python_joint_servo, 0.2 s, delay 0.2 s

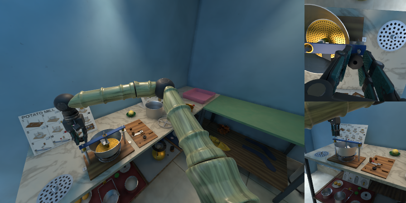R joints 108 21 81 98 106 85 -101, 702 83 227, 0 0 -100, 6 100 0, 26. Torso joints 576. Camera 130 -46 675, 77 -46 -45, -51 -86 0
arm.servo_j([1.884, 0.361, 1.405, 1.713, 1.856, 1.483, -1.766])
arm.gripper.move(0.026)
torso.move(0.576)

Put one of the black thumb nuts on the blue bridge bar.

arm.servo_j([1.879, 0.350, 1.403, 1.709, 1.851, 1.471, -1.760])
arm.gripper.move(0.000)
